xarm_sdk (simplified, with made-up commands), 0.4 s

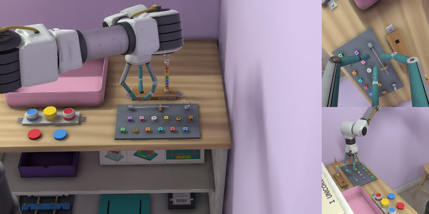R 586 -65 80, -1 0 -100, 93 -37 -1, 33, tips 0 -23 200, 20 12 199, -20 11 200. Base. Camera -437 -1002 1231, 58 48 -66, 63 -78 -2
arm.set_servo_cartesian([586.0, -64.9, 80.3, -179.7, 0.0, 68.3])
arm.set_gripper_position(161)
arm.move_thumb(0.0, -23.1, 199.5)
arm.move_index(20.0, 11.7, 199.4)
arm.move_middle(-19.7, 11.4, 199.6)
base.move(0.0, 0.0, 0.0)

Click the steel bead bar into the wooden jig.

arm.set_servo_cartesian([591.3, -71.5, 71.1, -179.6, -0.1, 65.8])
arm.set_gripper_position(163)
arm.move_thumb(0.0, -22.9, 199.6)
arm.move_index(19.8, 11.5, 199.7)
arm.move_middle(-19.9, 11.7, 199.7)
